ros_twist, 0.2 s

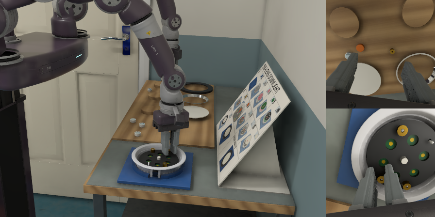R 485 -11 51, 0 0 -100, -77 -64 0, 17. L 355 450 141, 1 -1 -100, 18 98 -1, 72. Base. Camera 718 -951 553, -25 90 -36, 96 28 4

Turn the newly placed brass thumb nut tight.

right_twist: {linear: {x: 0.007, y: 0.006, z: -0.001}, angular: {x: 0.01, y: -0.01, z: 1.02}}
right_gripper: {position: 0.017}
left_twist: {linear: {x: 0.000, y: 0.000, z: 0.000}, angular: {x: 0.00, y: 0.00, z: 0.00}}
left_gripper: {position: 0.072}
cmd_vel: {linear: {x: 0.000, y: 0.000}, angular: {z: 0.00}}
